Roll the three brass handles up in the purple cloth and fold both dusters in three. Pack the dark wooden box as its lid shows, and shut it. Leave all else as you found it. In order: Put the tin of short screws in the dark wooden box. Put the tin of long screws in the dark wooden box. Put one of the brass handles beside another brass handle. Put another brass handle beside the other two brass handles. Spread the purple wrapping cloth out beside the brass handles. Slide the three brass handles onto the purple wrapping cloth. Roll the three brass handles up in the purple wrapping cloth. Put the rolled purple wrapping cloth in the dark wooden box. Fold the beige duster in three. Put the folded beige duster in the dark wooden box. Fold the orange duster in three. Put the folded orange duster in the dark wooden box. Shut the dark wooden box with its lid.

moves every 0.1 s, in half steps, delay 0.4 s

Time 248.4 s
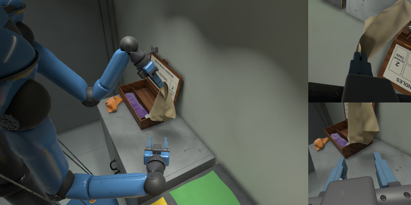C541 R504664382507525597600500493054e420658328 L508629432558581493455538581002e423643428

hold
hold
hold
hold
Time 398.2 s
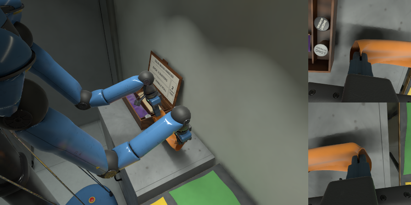C541 R531681392511597523548515414002e457651344 L504681437525597495543484411003e414647428

B500543501
B500550501
B499555501
B499557500
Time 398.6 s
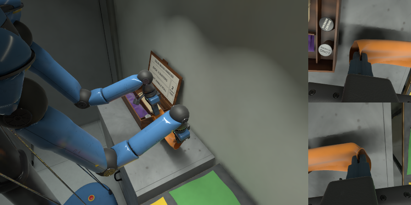C541 R528682397510597524548516414002e452651352 L501681443524597496543485411003e409647436

B500557500
B500555500
B500552501
B500546501
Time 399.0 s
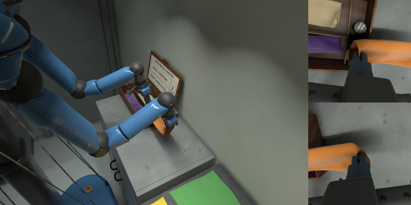C541 R515681419511597523549515414002e440651373 L489681464525597495543484411003e397647457

R501500498 B500539501
B500531500
B500521500
B500510500
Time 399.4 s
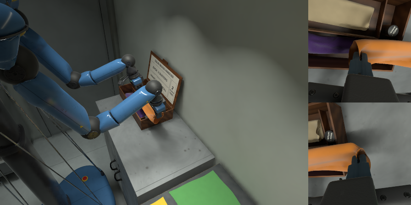C541 R503681440511597523549515414002e429651393 L476681485525597495543484411003e385647477

hold
hold
hold
hold
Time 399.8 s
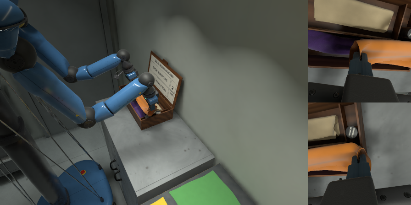C541 R496681451511597523549515414002e423651402 L470681496525597495543484411003e380647486

hold
R498498527 L498500527
R500498548 L501500546
R503500553 L504498551
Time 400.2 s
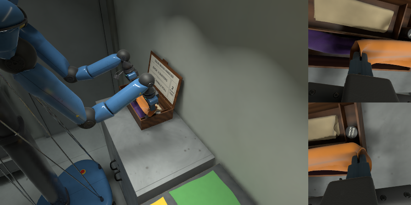C541 R497681449510597524549516414002e424651401 L471681495525597495543485411003e380647485

R506502550 L504500549
R505500547 L505500547
R503498545 L503500545
R504498543 L502500542
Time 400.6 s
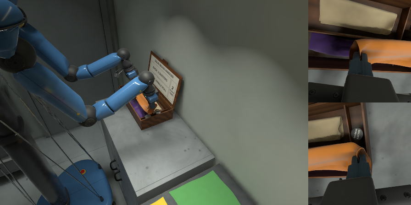C541 R497681457511597523549515414002e426649405 L470681502525597495543484411003e381646488

R504500543 L503500540
R505500539 L505500539
R506500537 L508500538
R508502536 L508502538
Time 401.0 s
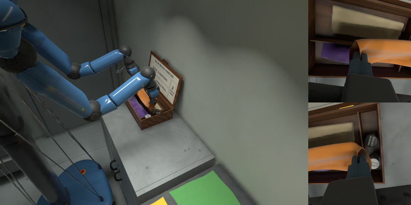C541 R498681467511597523549515414002e429646411 L472682512525597495543484411003e383644493

R510506536 L508506536
R509512534 L508512536
R509514532 L509516532
R507518525 L509518528
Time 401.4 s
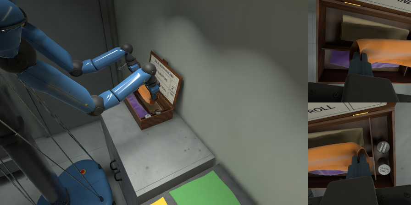C541 R500682476511597523549515414002e432643416 L473682521525597495543484411003e386642497

R507524519 L506524521
R505534512 L503534511
R503536505 L503536505
R500522500 L500522500
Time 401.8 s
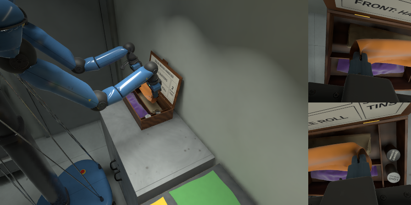C541 R502685484510597523549515414002e435640420 L475686529525597495543484411003e388639500

R500506500 L500506500
hold
hold
hold
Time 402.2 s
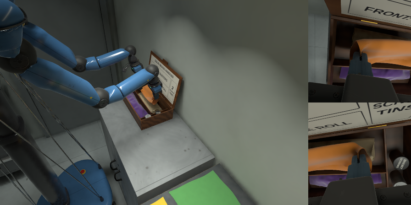C541 R503692486511597523549515414002e435639421 L476692531525597495543484411003e389639501

hold
R501500498 L501498498
hold
hold
R499498498
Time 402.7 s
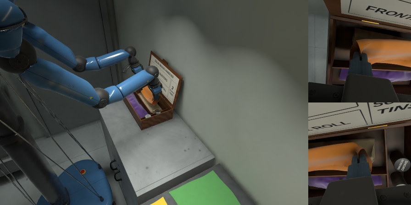C541 R503692486511597523549515414002e435639421 L476693531525597495543484411003e389639501

hold
hold
R499512496 L497510497
R498524493 L495522496
R498530493499500502500 L495528496499500502500
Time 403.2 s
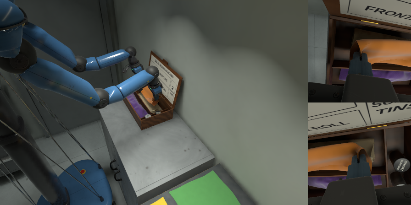C541 R503692486511597523549515414002e435639421 L476692530525597495543484411003e389639501

R499528496 L495528496
R499530498 L496530499
R501530498 L498532499
R501530498499500502500 L499530502499500502500
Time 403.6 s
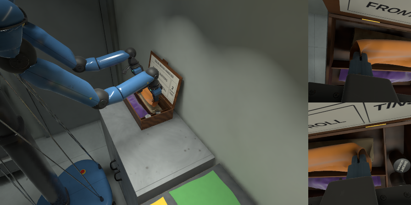C541 R503696485510597523549516414002e435639420 L476696530524597495543484411003e388639501

R501528498 L499528502
R501526498 L499526502
R501524498 L499524502
R501522498 L499520502
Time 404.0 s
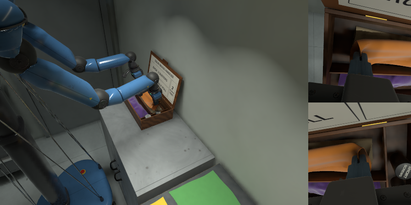C541 R503703484509597523549516414002e436639420 L475703529523597494543484411003e389639501

R502518499 L498518501
R500510500 L498512501
R500502500
L500498500
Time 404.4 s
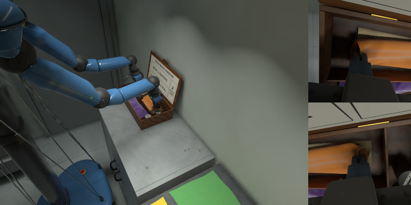C541 R503709484509597523549516414003e437638421 L475709530523597494543484411003e390638501

hold
R501498498498500499514 L500498500500500500506
R501500496498500499506 L499500504
R501502496500500500511 L496500505500500500511
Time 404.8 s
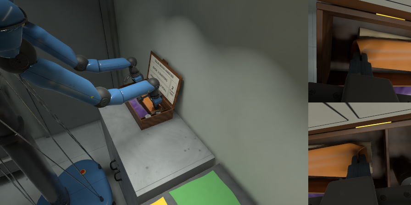C541 R503711484509597523549516414003e437638421 L475711530523597494543484411003e390638501

R504502495 L496500505
R504500495 L498500506
R504498493500502500503 L498500508
R505498491 L495498509
R503498490500500500500 L493498508
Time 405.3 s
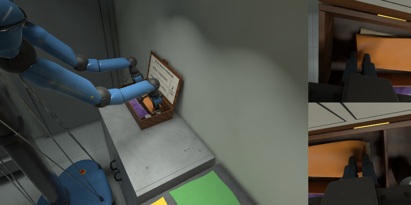C541 R503711483509597522549516414017e437637421 L475711531523597494543484411014e390638502

R503498490 L495498509500500500505
R503498490 L496498507
R502494494500500500504 L496494505
R499486496 L498486501
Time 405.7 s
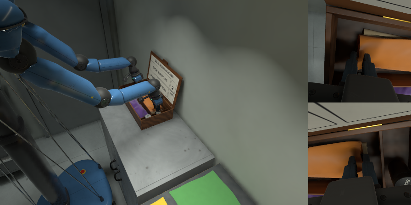C541 R505711482509597522548516414014e437638420 L474711533523597494543484411014e390638503

R497476495501500498497 L498476499501500498497
R497466495 L494466498
R495458496501500498500 L490458497
R491454495501500498507 L491454495502500499500
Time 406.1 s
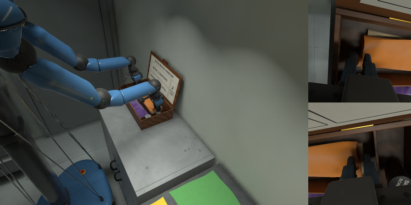C541 R505710480509597523548516414018e437639419 L473710534523597494543484411019e389638503

R489452495501500498500 L490454493503500497500
R487450494503500497500 L488450492
R484452491 L486450492501500498500
R489470495501500498500 L491468495501500498500
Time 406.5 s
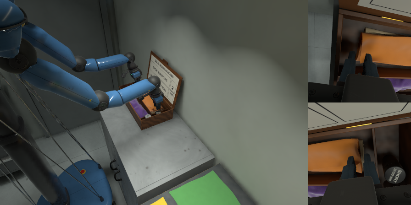C541 R504702479510597523548515414015e434641417 L472702534524597495543484411016e386641501

hold
R500500500
hold
hold
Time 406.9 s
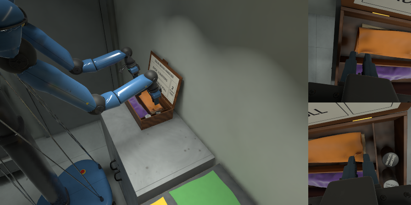C541 R501691478512596524549516414015e431644415 L469691532526596496543485411016e382643500

hold
L499498498
hold
hold
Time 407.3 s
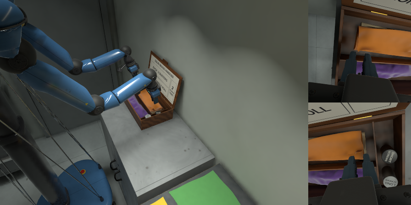C541 R501691478513596524549515414015e431644415 L469691532526596496543485411016e382643500

R495484475498500499512 L502468486506498495511
R490470449496502499523 L504434472509496492523
R487466438496504499500 L506422466511496491500
R486468435496504499534 L508424467511496491534
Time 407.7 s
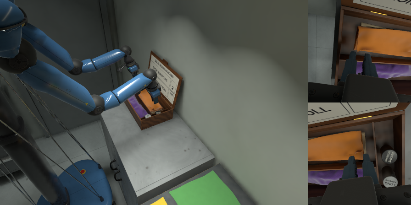C541 R501691478513596524549515414015e431644415 L469691532526596496543485411016e382643500

R486472435494502498500 L514426469511494491500
R489476438494502498533 L519426470511494491527
R491480439496502499500 L526426470511498493500
R491484439496500499515 L530424469509500492511
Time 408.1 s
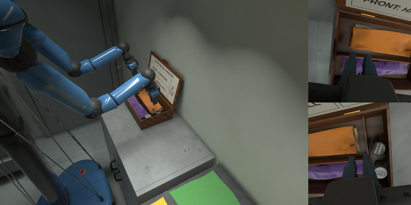C541 R499684465514597521547513413028e427648409 L471676526533594504545489411034e381645495

R490486436494500498500 L534422468509500492500
R490486435494500500511 L539420468509498492511
R488486434496500501500 L543424469509500492500
R488488434496500499511 L546430472509500492510
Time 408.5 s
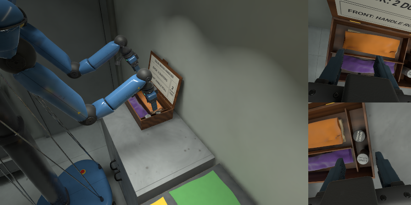C541 R496680453516597519546510412067e422651403 L475661519538592512546492412068e385643492

R490488435496500499500 L547438476510500495500
R490488435494500500500 L549446481510500495500
R491488433 L555454489506500493500
R491490433494500498500 L563462498506500493500
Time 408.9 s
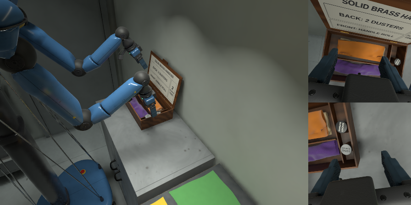C541 R494677439516597516546506412089e418653397 L484644513544588518546495411090e395637489

R489490430495500496500 L575470508506500493500
R491490433495500496500 L578478513504500495500
R495494459 L547488510503500497500
L515494505
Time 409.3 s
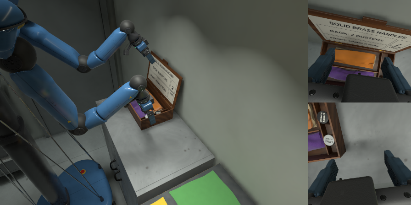C541 R492674424517598512547503412094e415655393 L496633509547585524546499411094e405628487

hold
L498500501
hold
hold
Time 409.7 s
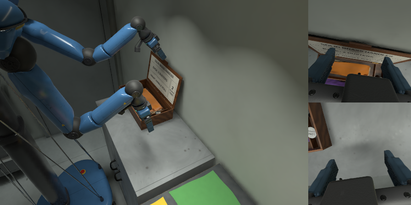C541 R490673412519598510547500412094e412656390 L509629511549583526546500411094e411620487

L506512502500500500495
L511524505500500500490
L512528508
L511528505500500500492
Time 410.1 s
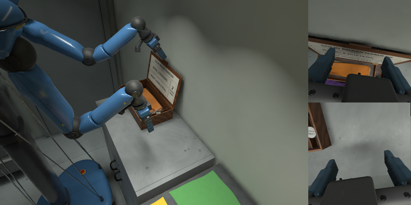C541 R490673413519598509547500412094e412656390 L509629511550583526546500411094e411620487

L511528505
R498500499 L513528506500500500495
L513526506
L511524505
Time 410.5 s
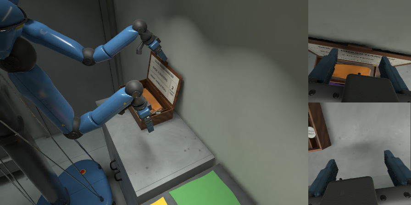C541 R490673413519598510547500412094e412656390 L511634512550583526546500411079e411621488

L506514502
L500504500
hold
hold
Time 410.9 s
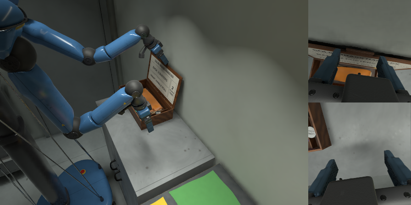C541 R490673413519598510547500412094e412656390 L514640513549583526546500411074e411620488

hold
L504504501500500500503
L506508502500500500496
L503506503
L501504502
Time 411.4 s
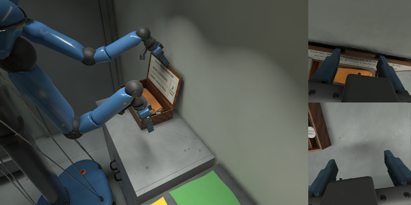C541 R490673413519598510547500412094e412656390 L514641514550583526546500411074e411620488

L502502501
L500500500
hold
L498500499500500500494
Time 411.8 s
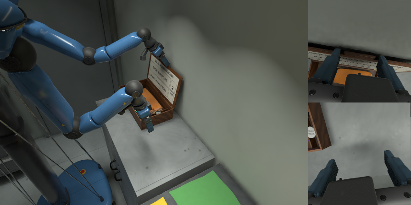C541 R490673413519598510547500412094e412656390 L515643514550583526546500411070e411620488

hold
L500500500500500500494
hold
L500498500501500498494
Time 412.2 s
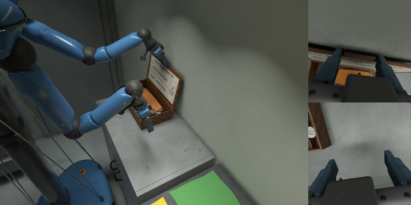C541 R490673413519598510547500412094e412656390 L515643514550583526546500411064e411620488

hold
L500498500500500500494
hold
hold
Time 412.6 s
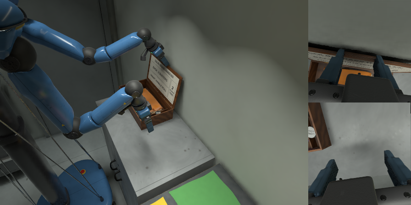C541 R490673413519598510547500412094e412656390 L515643514550583526546500411060e411620488

hold
L500498500500500500514
L500498500500500500506
hold
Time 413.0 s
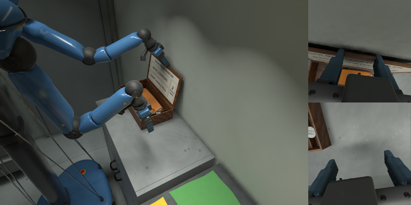C541 R490673413519598510547500412094e412656390 L515643514550583526546500411060e411620488

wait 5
L500502500
L502506501
hold
hold
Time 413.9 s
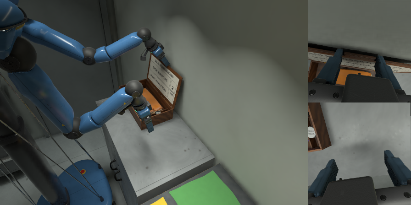C541 R490673413519598510547500412094e412656390 L515643514550583526546500411066e411620488

hold
L500502500500500500492
hold
hold
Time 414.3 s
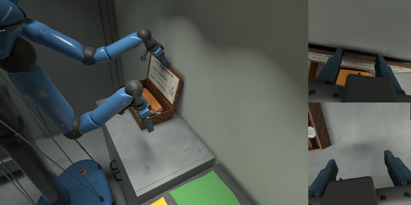C541 R490673413519598510547500412094e412656390 L516644514550583526546500411066e411620488

hold
L500502500500500500492
hold
hold
hold
